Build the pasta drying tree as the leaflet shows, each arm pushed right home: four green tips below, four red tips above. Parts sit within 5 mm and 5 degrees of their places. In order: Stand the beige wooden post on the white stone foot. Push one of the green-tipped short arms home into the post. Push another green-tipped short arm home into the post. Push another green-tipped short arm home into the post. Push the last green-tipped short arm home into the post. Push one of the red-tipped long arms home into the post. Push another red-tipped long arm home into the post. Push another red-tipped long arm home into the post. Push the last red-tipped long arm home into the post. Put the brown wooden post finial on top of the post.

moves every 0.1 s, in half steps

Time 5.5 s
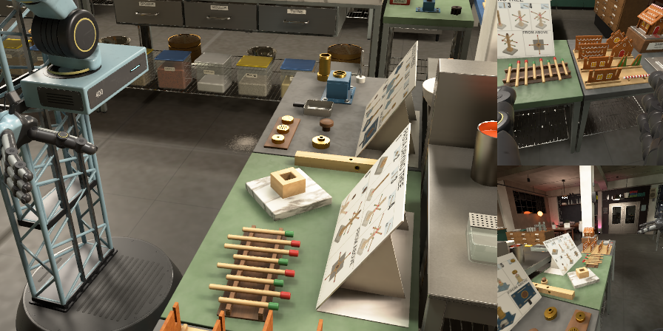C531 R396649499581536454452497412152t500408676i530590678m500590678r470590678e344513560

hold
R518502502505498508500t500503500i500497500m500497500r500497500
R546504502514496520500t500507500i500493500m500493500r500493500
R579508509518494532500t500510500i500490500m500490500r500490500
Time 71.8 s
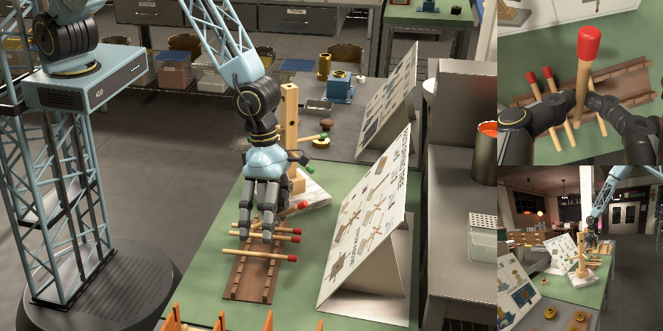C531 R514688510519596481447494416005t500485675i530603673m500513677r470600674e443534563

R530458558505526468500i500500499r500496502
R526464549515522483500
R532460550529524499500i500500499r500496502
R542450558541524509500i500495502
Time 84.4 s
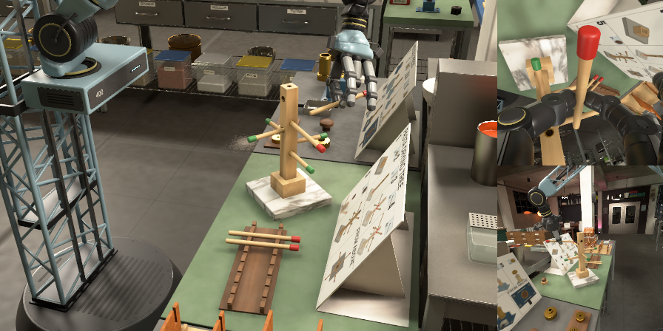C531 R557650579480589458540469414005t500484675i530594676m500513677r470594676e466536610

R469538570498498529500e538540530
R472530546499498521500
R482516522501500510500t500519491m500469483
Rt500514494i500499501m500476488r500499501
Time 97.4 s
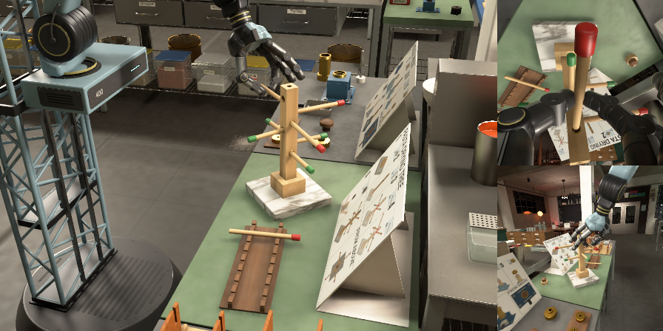C531 R510650602535587466588483545006t500483675i530593677m500512678r470593677e415499619

Ri500500501r500499500
R501500498i500501500r500502500
R506498490502500501500
R510496483503500502500
R510498483
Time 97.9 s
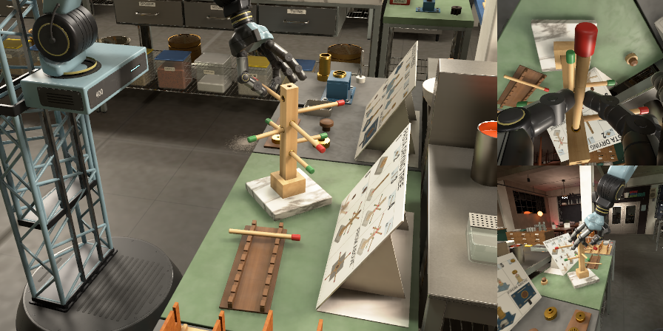C531 R511649600534588467588483545006t500483675i530593677m500512678r470594677e415499618

R508500484
R507500485
R509500482
R511500478
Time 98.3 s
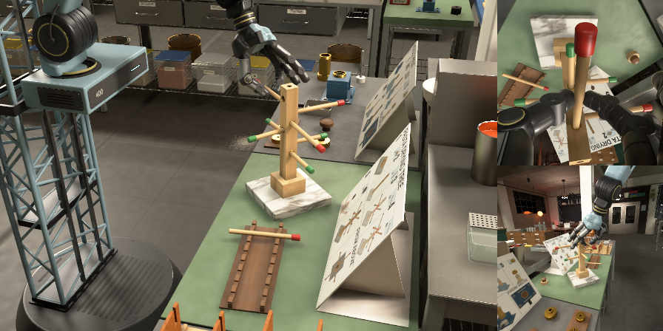C531 R513649597534588467588483545006t500482675i530593677m500512678r470594677e416499616

R513500475
R513500475
R511500478
R506500487
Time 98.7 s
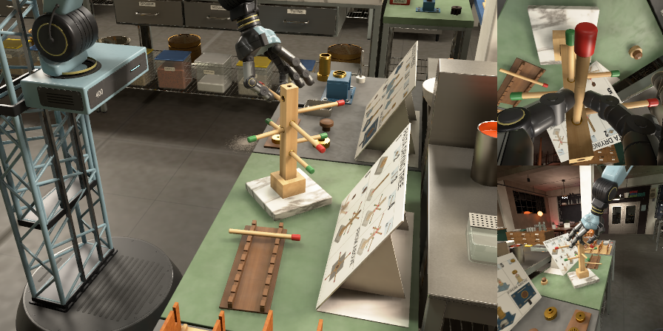C531 R515650592534588467588483545006t500483675i530593677m500512678r470594677e417500614

hold
hold
Rt500509497i500501499m500486494r500500499
R500498500t500504499m500493498
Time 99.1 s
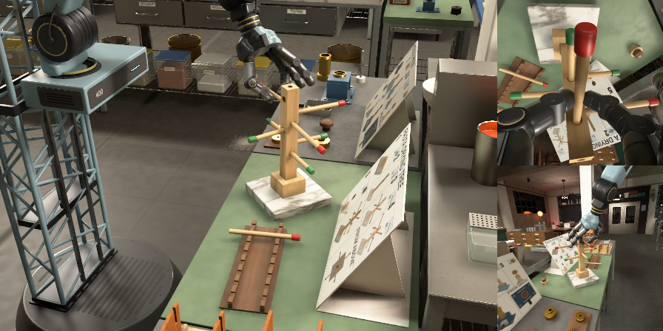C531 R515650591534588467588483545006t500482675i530594677m500512678r470593677e418500614

R499498502t500499500i500500501m500500501r500501500
Ri500500501m500501500r500501500
hold
Rt500499500i500499500m500500499
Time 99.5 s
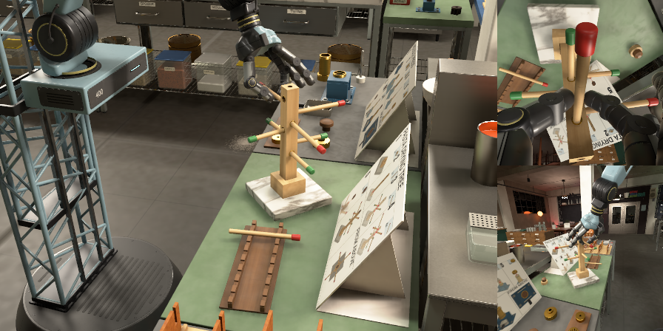C531 R515649592534588467588483545010t500481676i530594677m500514678r470594677e417500614

R500498500t500498499m500501499
R500496500t500495499i500505497m500506499r500505498
R498492499t500495500i500517491m500507500r500516491
R497486498i500517491r500519489
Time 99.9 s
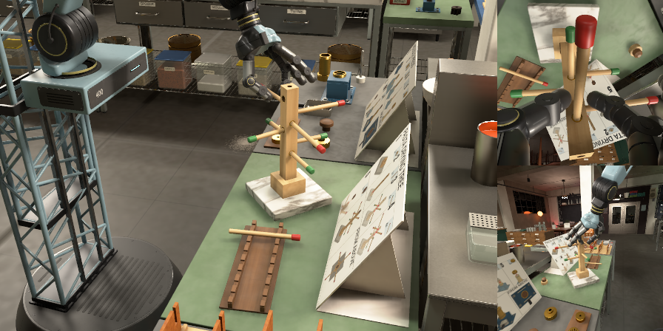C531 R515648591534588467588483545020t500477675i530604672m500519678r470604672e417500614

R495474497t500499501i500516490r500518489
R493464496503502499500t500501500i500515489r500515489
R484454483508508495500t500501500i500513490r500510492
R472450469513518489500i500509493
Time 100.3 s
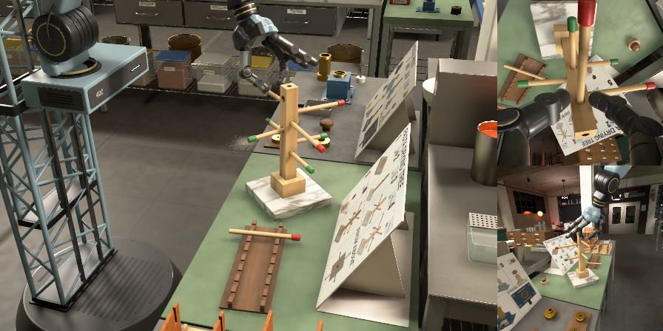C531 R513640589535588469589479541021t500476676i530622660m500521678r470620661e409497615

R461456453522530483500r500505496
R458470439530540478500i500502498r500505496
R464490424532548478500r500503497
R476506417534554479500
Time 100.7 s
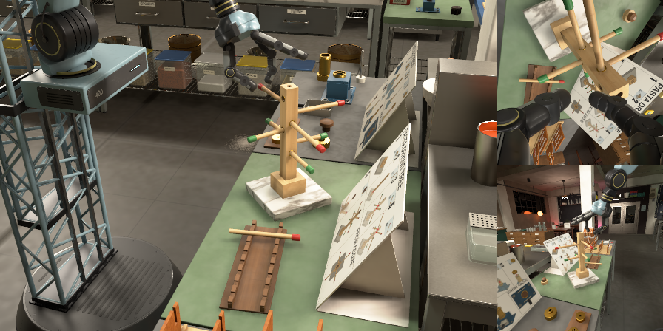C531 R504635576541588475591459505021t500476676i530622659m500521678r470623659e396494615

R492524413534558483500i500503497r500502498
R507542408532560487500r500504496
R517564407529562492500
R517580412528564496500
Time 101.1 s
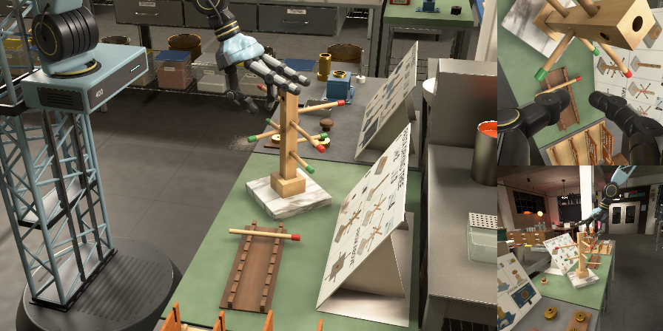C531 R505645556538590478578456456021t500476676i530622659m500521678r470622659e405497604

R511588417526562500500
R504594420523562500500
R499594422522564502500
R497594425522564506500
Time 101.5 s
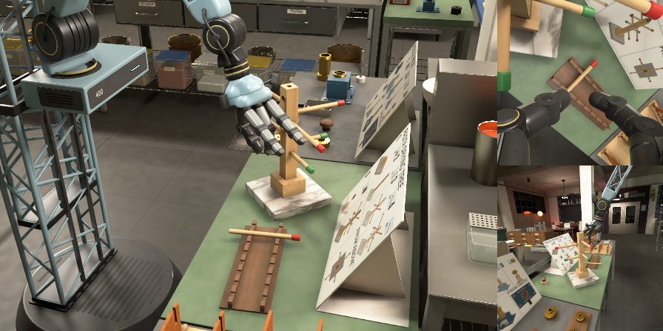C531 R505665539528594480547468418021t500476676i530622659m500521678r470622659e423507591

R496592430519564514500
R499590436517562522500e597574464
R504582451514554530500e599580476
R506572464512546533500e595584479
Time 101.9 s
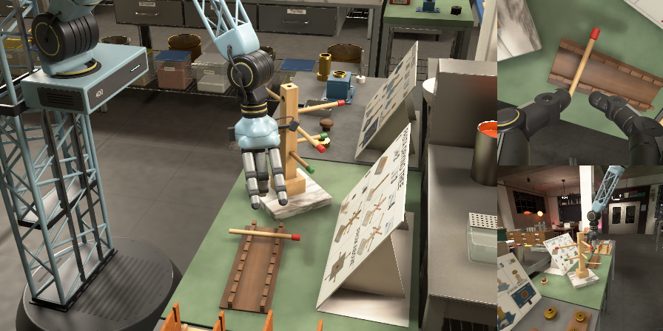C531 R504684527503599486511486402021t500476676i530622659m500521678r470622659e443523581

R508566472509540536500e587588476
R509564477506534536500e576594467
R510566480504530535500e574600471
R508566484503526533500
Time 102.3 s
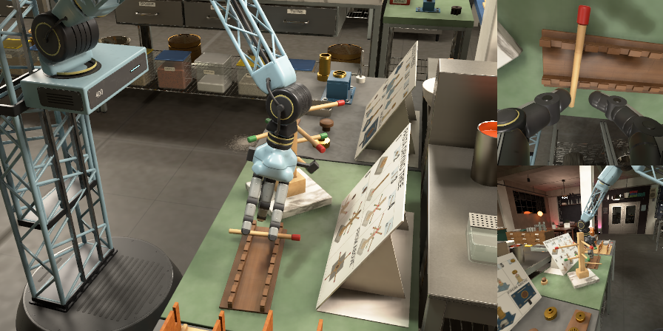C531 R506698522475597495488492401021t500476676i530622659m500521678r470622659e460543574

R507568488502520527500
R504556493501512517500
R501528498
hold
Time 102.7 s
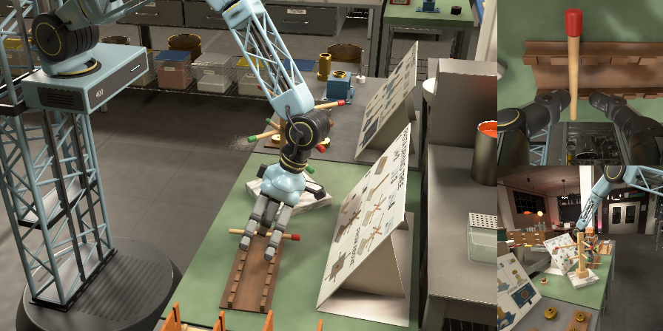C531 R506707521465594499481492402021t500476676i530622659m500521678r470622659e469558571

R500498500498500499500
hold
hold
R502504504t500503500i500502498m500497500r500503497
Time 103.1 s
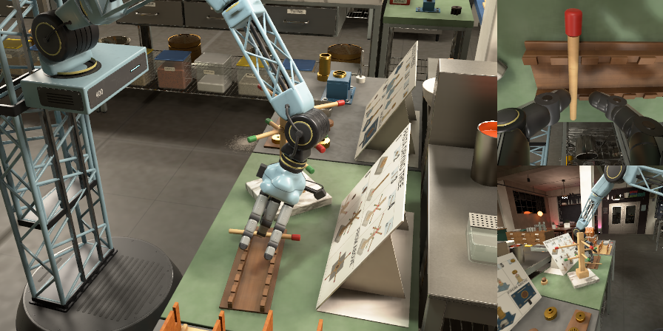C531 R506707521465594498481491402021t500477676i530622659m500521678r470622659e469558572

R504512509t500502500m500496499r500502498
R505518508t500509497i500499500m500485495r500499500
R502518504t500501500i500503497m500499500r500503497
R500516500t500504499i500503497m500495499r500504497
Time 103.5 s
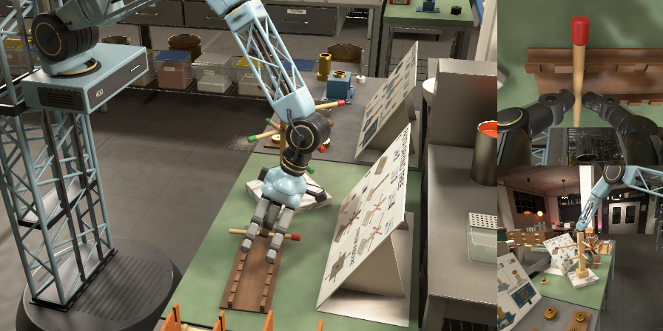C531 R507711522465594498481491402009t500481674i530619662m500513676r470619662e470560572

R497516501t500510497i500501499m500487495r500502498
R499516502t500498501i500505495m500502501r500505496
R500514500t500497502i500505496m500508503
R500514500t500496502i500505496m500509503
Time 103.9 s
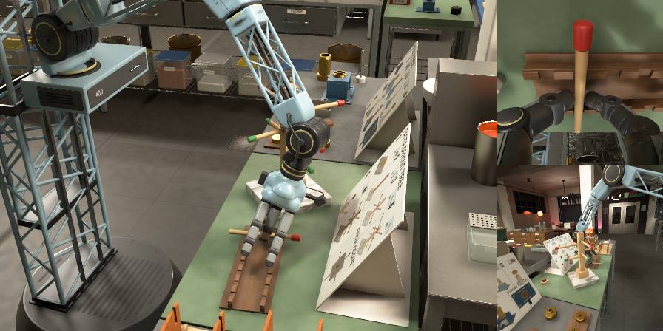C531 R507713522465594498481491402012t500481675i530620661m500516678r470624658e471562572

Rt500497502i500505496m500506502
Rt500499501i500504496m500501501
Rm500499500
Rt500503499m500497499
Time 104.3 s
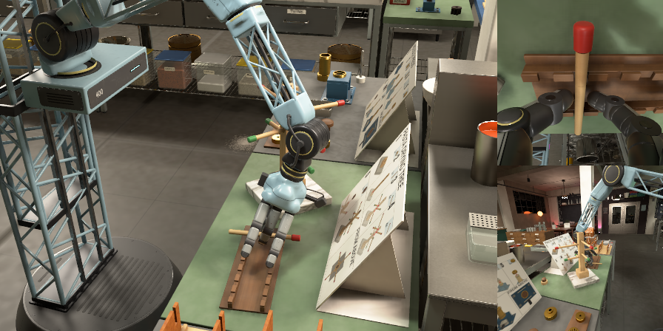C531 R507714522465594498481491402016t500480676i530621660m500519679r470624657e472563571

R497500501t500506499i500503497m500494499
hold
Rt500505500m500495500
R500498500t500503499m500494498
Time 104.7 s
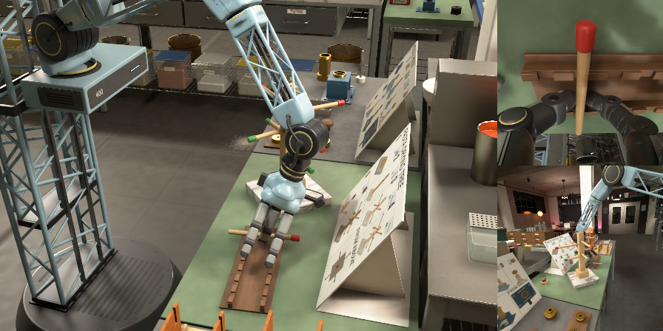C531 R507714522465594498481491402008t500484676i530621661m500515679r470624657e471562571

R500490500t500511495i500501499m500480491r500496504
R497476501t500520490i500497503m500469483r500493506
R491454506497508489500t500522489i500493505m500466481r500493506
R485436512493516477500i500492506m500466481r500492506
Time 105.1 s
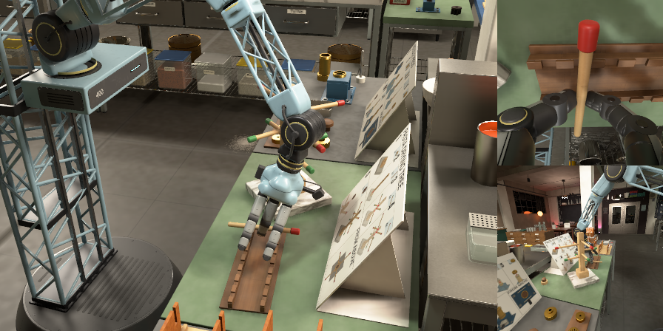C531 R506707523470595498477491403004t500486675i530615665m500513677r470618663e469557573

R476434520491526464500i500492506r500492506e440394529
R472444527493532458500i500492505r500492506e434394535
R468448530493538454500i500494504r500492505e421398522
R465446530494542452500r500493504
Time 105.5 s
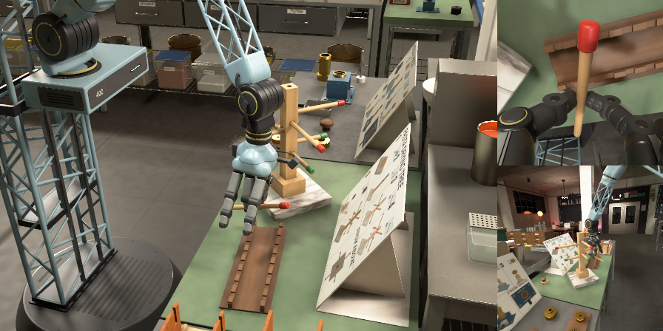C531 R501695529500600495451496413004t500486675i530607671m500513677r470607670e455535579

R460444534496546453500i500496502
R461438541497552456500i500497502r500494503
R460430546496560460500i500497501r500493503
R461424549497566467500i500497501r500494503
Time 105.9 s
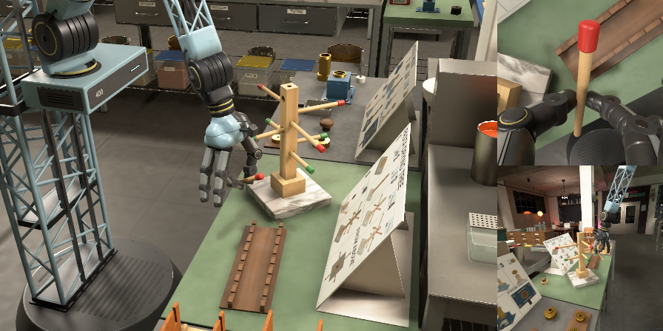C531 R493681537527595484422512439004t500486675i530602673m500513677r470600674e433516581

R465428546499564476500i500498501r500494503
R475446534502552485500i500496502
R482464522504538490500
R485472517502532492500
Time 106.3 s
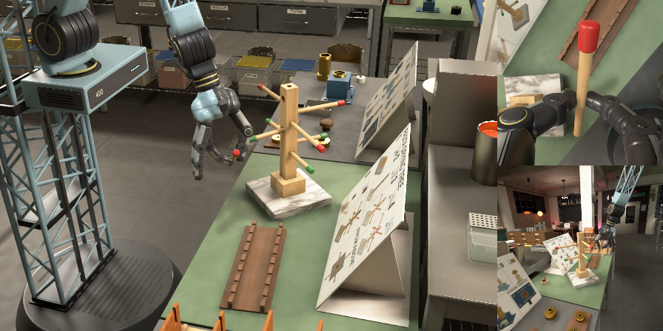C531 R487670544531592474407523471004t500486675i530599675m500513677r470596676e423506595

R484472518502530492500i500497501r500499500
R486472519504528493500
R483476516506528494500
R483478516506526494500i500498501
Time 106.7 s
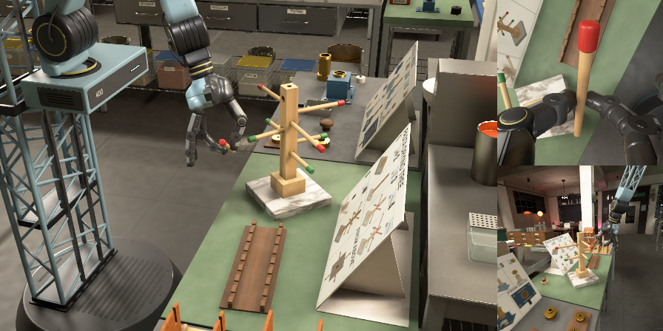C531 R484664548530591471405529492004t500486675i530596676m500513677r470594676e420502606

R483478516506524494500
R481478516509524494500
R482478515509526494500
R483476516510530492500
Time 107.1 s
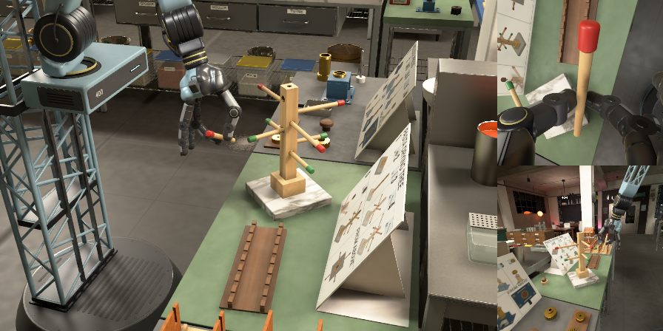C531 R480659551530591471407534512004t500486675i530594677m500513677r470595676e417500615

R487474520513532489500
R489472519516534489500
R494468517522540488500
R509464520529548483500e472492523
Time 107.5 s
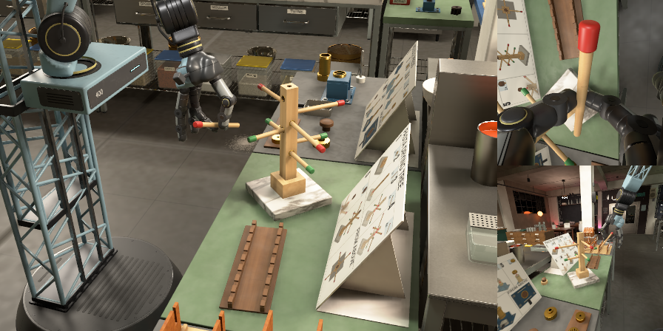C531 R479653556532592475418539542004t500486675i530594677m500513677r470595676e412497624

R528462519538554481500
R545464514542556481500
R562470514543552484500
R568480516533540488500
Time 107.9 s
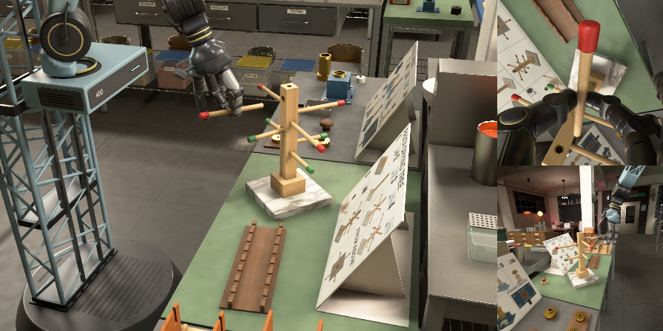C531 R489646560537592489448531580004t500486675i530594677m500513677r470595676e411497627

R556488511523526493500
R531496507512512496500
hold
hold
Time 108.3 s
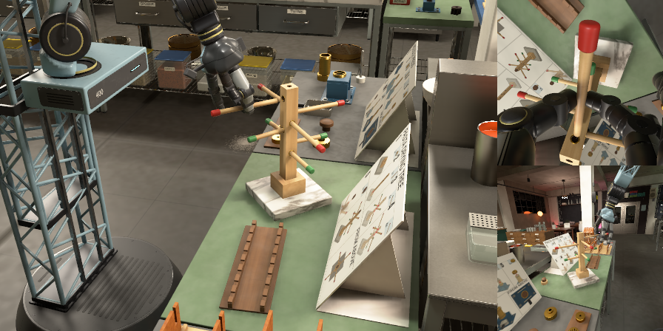C531 R495645561539592493456526586004t500486675i530594677m500513677r470595676e416499628

hold
R506498499501498498500
R508496498
R508498498501500498500
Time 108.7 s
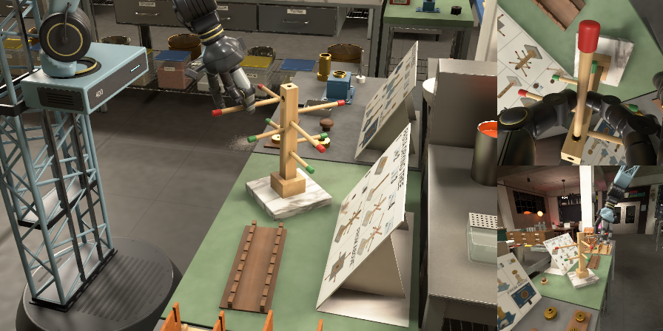C531 R496644560540591493456525586004t500486675i530594677m500513677r470595676e416499627

R508500502
R510500506
R512498507
R515498507
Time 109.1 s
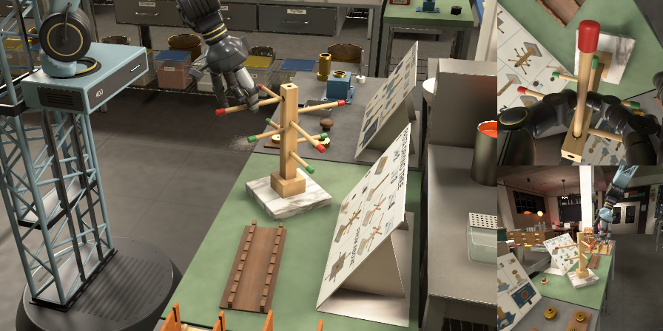C531 R499644562540591493456526586004t500486675i530594677m500513677r470595676e417499628

R516500508
R520500510
R525500513
R527500514
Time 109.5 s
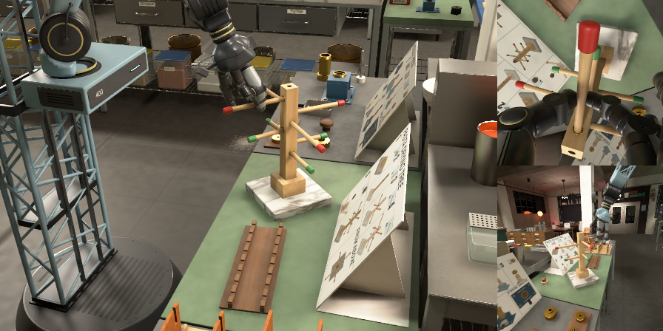C531 R503644564540591493456525586004t500486675i530594677m500513677r470595676e419500630

R523502512
R514500508
hold
hold
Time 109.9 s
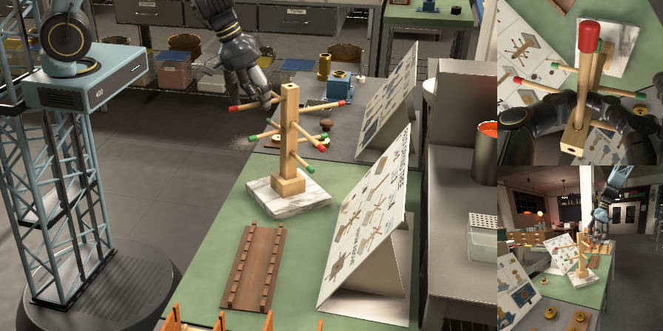C531 R506644565540591493456526586004t500486675i530594677m500513677r470595676e421501631

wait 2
Rt500515493m500473486
R498498499t500505498m500490496
Rt500499500m500500501
Rm500501500
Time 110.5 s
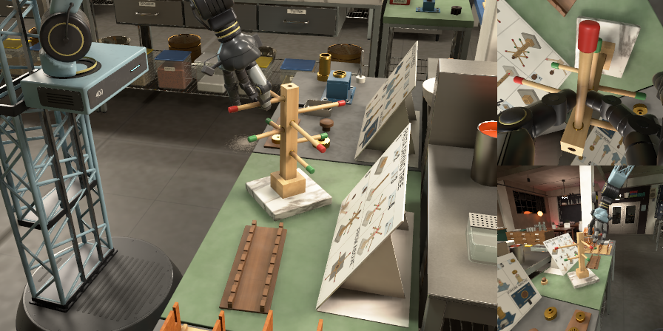C531 R506644565540591493456526586008t500484675i530594677m500515679r470595676e421501631

hold
Rt500499500m500500499
Rt500497500m500502499
R498496499t500492500i500510495m500506499r500510495
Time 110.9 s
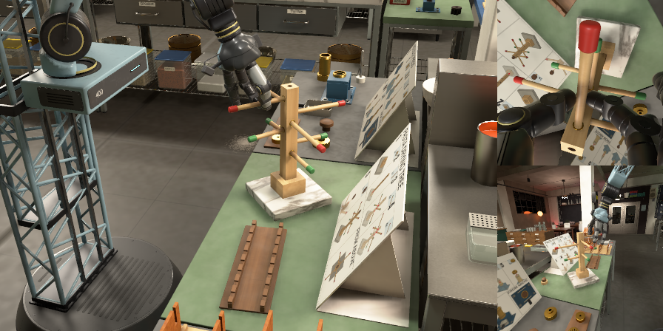C531 R506644565540591493456526586012t500482675i530595677m500517678r470595676e421501631

R499492502t500488500i500517491m500510500r500519489
R498486503t500487500i500523486m500512500r500520488
R497474505t500487501m500512501r500518488
R498464508i500511491r500512491
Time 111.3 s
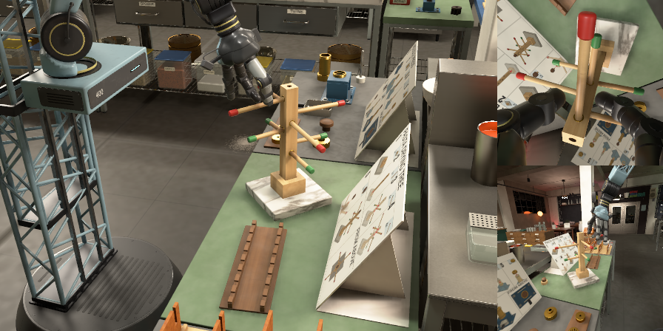C531 R505640566541591494456526586039t500468676i530618663m500530678r470618662e418500632

R508456517500498500500i500507494r500508494
R525454527501494498500i500506495m500502500
R555456541501486494500r500502498
R581462552502480489500
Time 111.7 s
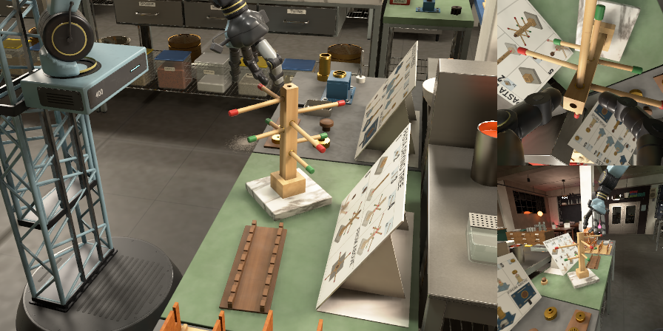C531 R513630573544590497451527583045t500465676i530625657m500533678r470623658e412498634

R598474558501474487500r500501499
R606484560498470487500r500503497
R608500561493466489500
R605516562487464490500r500504496
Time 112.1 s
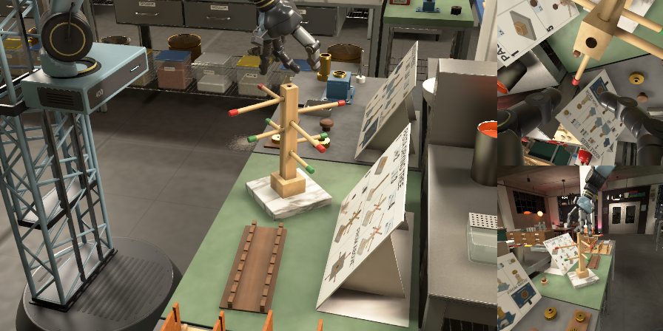C531 R536628585550587504436533569045t500465676i530625657m500533678r470621660e421502635

R599540561479466496500
R591560558475468503500
R580572556473474509500
R571574548474478515500
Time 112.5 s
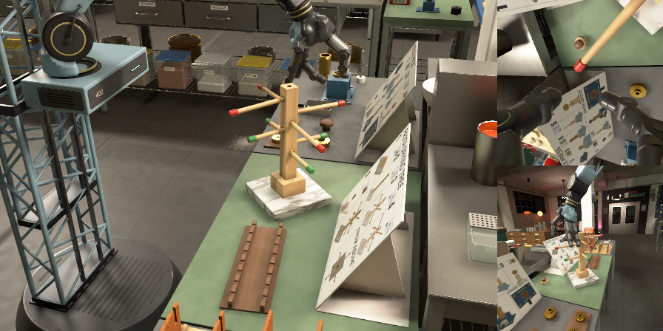C531 R555641597544590499421540547045t500465676i530625657m500533678r470621660e439512644

R563572546476480516500
R561574542476482516500
R560576539477482519500
R562580536479478520500
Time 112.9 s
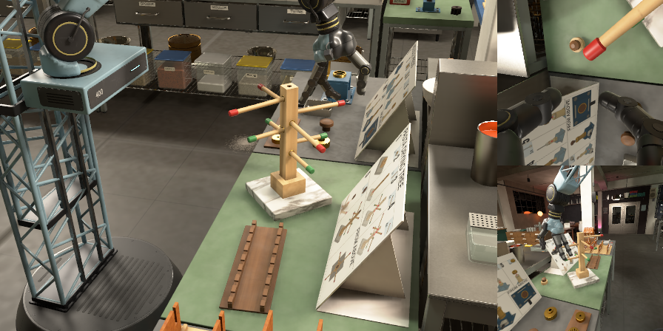C531 R568656605531594489410533528045t500465676i530625657m500533678r470621660e457530658

R564584530480474521500
R564590518486466522500
R564594506493460524500
R557590479501460524500e581602449
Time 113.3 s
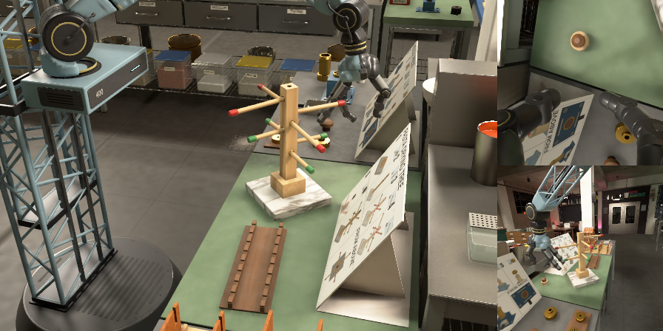C531 R582676608517598487401517501045t500465676i530625657m500533678r470621660e474553660

R546580456510460522500e578598423
R535570439518462520500e568592404
R523562428522466518500e559590396
R518558424525470517500e549590382
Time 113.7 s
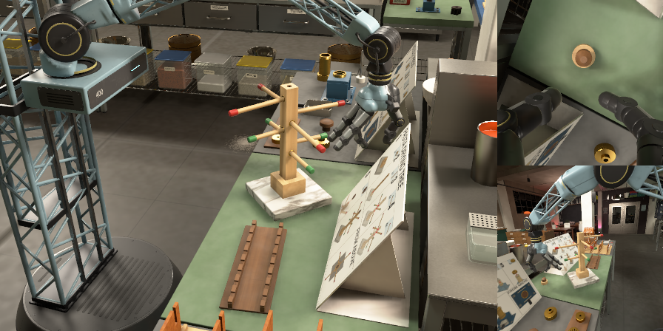C531 R588691596502600501403502475045t500465676i530625657m500533678r470621660e489574643

R511558436523476512500e536580391
R505558449516484508500
R502540473510492504500
hold
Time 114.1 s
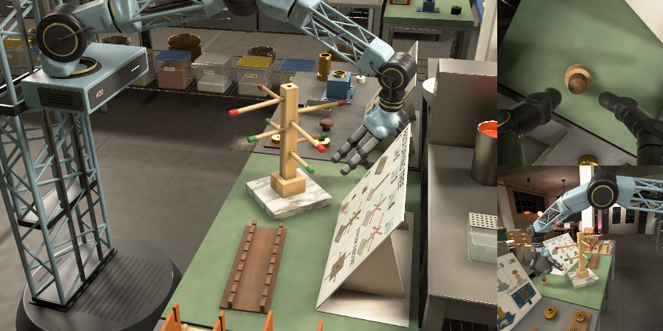C531 R589701587495599511406499465045t500465676i530625657m500533678r470621660e494590625

hold
R500496500501500498500
R500500500t500502500m500499500r500503497
R501506503t500504500m500496500
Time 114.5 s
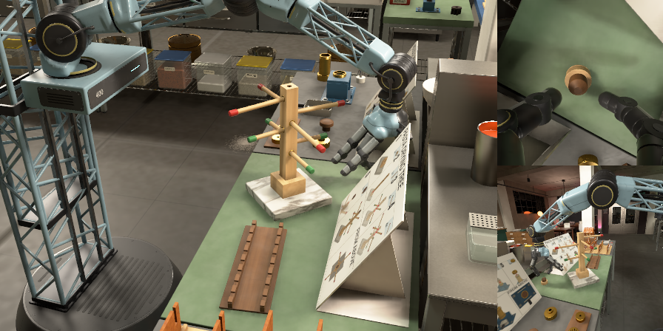C531 R589701587496599511406500465044t500465676i530625657m500533678r470621660e494590624

R500514507t500506498i500499501m500492498r500502498
R501520506t500501500i500500499m500499500r500504496
R501522503t500501500m500498500r500504496
R500522500t500507498i500499501m500490497r500502498
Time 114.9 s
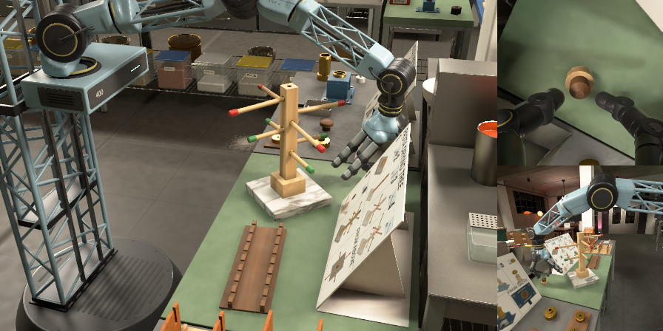C531 R589705588496599511406500465037t500469676i530621660m500529678r470620661e495592624

R500526500t500501500i500503497m500498500r500504496
R500524500i500505496m500503501
R498520499t500497501m500506502r500505496
R498510499
